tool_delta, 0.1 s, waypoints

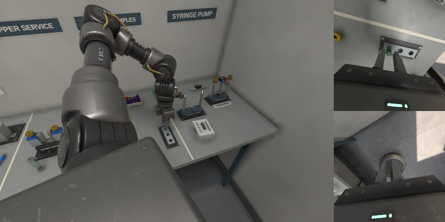R 500 362 -80, 0 100 0, 15 0 -99, 16. L -8 537 506, -1 100 0, 35 0 -94, 24. Base. Head 60 42. Camera 594, 0 67 74, 100 0 0

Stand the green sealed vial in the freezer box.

R500500499500501500500 L500500505500501500500 B500500500 E499500
